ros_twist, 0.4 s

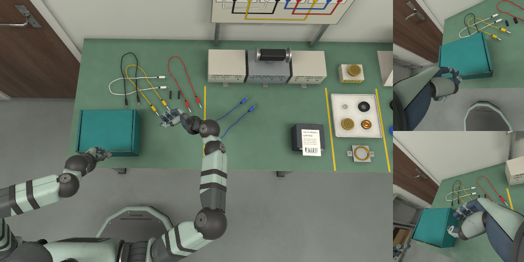R 546 -260 269, -17 93 -34, 87 -2 -49, 22, tips 13 23 104, 17 57 105, 4 59 105, -11 60 102. L 403 -44 214, -19 -36 -91, -75 -55 37, 0, tips 28 -65 79, 25 -93 102, 5 -34 54, -8 -32 49. Base. Camera 229 -389 1260, 27 1 -96, 1 -100 0

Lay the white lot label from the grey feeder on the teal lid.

right_twist: {linear: {x: 0.006, y: -0.070, z: -0.003}, angular: {x: 0.12, y: 0.52, z: -0.48}}
right_gripper: {position: 0.027}
right_thumb: {thumb_x: 0.000, thumb_y: 0.000, thumb_z: 0.000}
right_index: {index_x: 0.000, index_y: 0.000, index_z: 0.000}
right_middle: {middle_x: 0.000, middle_y: 0.000, middle_z: 0.000}
right_ring: {ring_x: 0.000, ring_y: 0.000, ring_z: 0.000}
left_twist: {linear: {x: 0.000, y: 0.000, z: 0.000}, angular: {x: 0.00, y: 0.00, z: 0.00}}
left_gripper: {position: 0.000}
left_thumb: {thumb_x: 0.000, thumb_y: 0.000, thumb_z: 0.000}
left_index: {index_x: 0.000, index_y: 0.000, index_z: 0.000}
left_middle: {middle_x: 0.000, middle_y: 0.000, middle_z: 0.000}
left_ring: {ring_x: 0.000, ring_y: 0.000, ring_z: 0.000}
cmd_vel: {linear: {x: 0.000, y: 0.000}, angular: {z: 0.000}}
